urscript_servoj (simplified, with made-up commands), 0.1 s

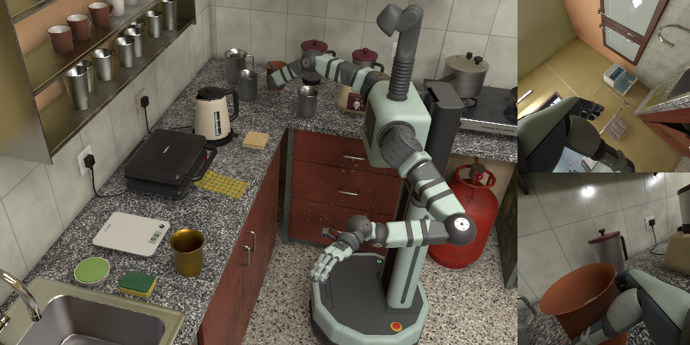R joints 102 40 1 56 63 12 113, 416 -752 124, 43 -81 -39, -88 -47 0, 81, tips 12 -13 102, 17 83 105, 3 83 105, -11 82 102. L joints 120 125 44 127 -42 55 -133, 357 616 208, 44 62 -65, -37 -53 -76, 81, tips 13 10 103, 18 -89 104, 3 -90 105, -11 -90 102. Torso joints 728. Camera 528 1511 1220, -1 -80 -60, -100 0 1
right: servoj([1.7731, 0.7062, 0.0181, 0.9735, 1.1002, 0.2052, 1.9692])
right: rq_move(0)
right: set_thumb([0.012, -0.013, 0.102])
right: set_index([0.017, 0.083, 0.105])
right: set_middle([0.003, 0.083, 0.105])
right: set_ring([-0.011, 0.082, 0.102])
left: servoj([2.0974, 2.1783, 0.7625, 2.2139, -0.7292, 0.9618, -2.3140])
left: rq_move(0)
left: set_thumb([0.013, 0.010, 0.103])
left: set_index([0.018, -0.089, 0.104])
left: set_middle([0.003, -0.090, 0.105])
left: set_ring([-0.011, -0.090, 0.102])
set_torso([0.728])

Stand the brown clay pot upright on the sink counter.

right: servoj([1.7778, 0.7058, 0.0185, 0.9784, 1.1041, 0.2079, 1.9721])
right: rq_move(38)
right: set_thumb([0.009, 0.021, 0.104])
right: set_index([0.017, 0.054, 0.105])
right: set_middle([0.003, 0.068, 0.105])
right: set_ring([-0.011, 0.072, 0.103])
left: servoj([2.0972, 2.1789, 0.7626, 2.2134, -0.7282, 0.9604, -2.3127])
